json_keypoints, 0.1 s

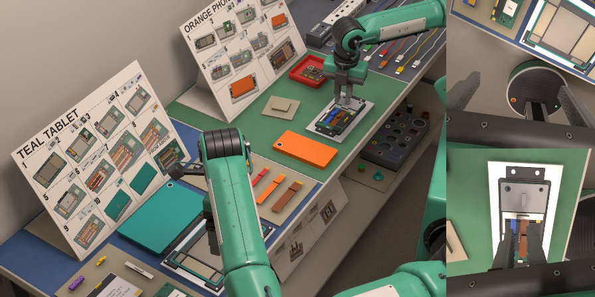R 423 -438 64, 1 -1 -100, -100 5 -1, 17. L 511 246 227, 0 0 -100, 0 -100 0, 110. Base. Camera 137 1173 1318, 28 -70 -66, -94 -34 -4
{"right": {"points": [422.5, -436.1, 184.3, 441.8, -438.4, 64.5, 405.1, -436.7, 64.1]}, "left": {"points": [511.3, 245.3, 347.1, 511.3, 180.6, 226.9, 511.2, 310.6, 227.2]}, "base": [0.0, 0.0, 0.000]}

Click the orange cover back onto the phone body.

{"right": {"points": [438.3, -388.1, 184.2, 475.8, -376.3, 64.5, 403.4, -401.8, 63.9]}, "left": {"points": [511.4, 245.8, 346.8, 511.5, 180.9, 226.7, 511.5, 310.9, 226.9]}, "base": [0.0, 0.3, 0.000]}
